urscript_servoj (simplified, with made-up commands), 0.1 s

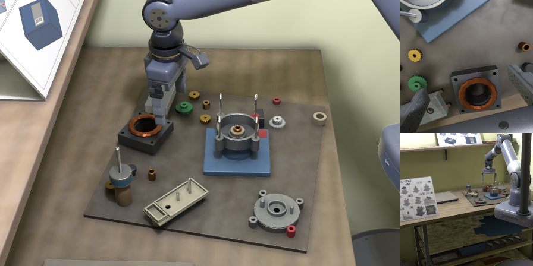R joints 28 53 58 0 70 10, 564 -271 125, -1 1 -100, 62 79 0, 105. Torso joints 476. Camera 823 742 942, -23 -72 -65, -95 32 -2
servoj([0.4956, 0.9164, 1.0189, 0.0048, 1.2157, 0.1679])
rq_move(11)
set_torso([0.476])

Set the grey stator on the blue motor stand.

servoj([0.5016, 1.0563, 0.8226, 0.0057, 1.2641, 0.2404])
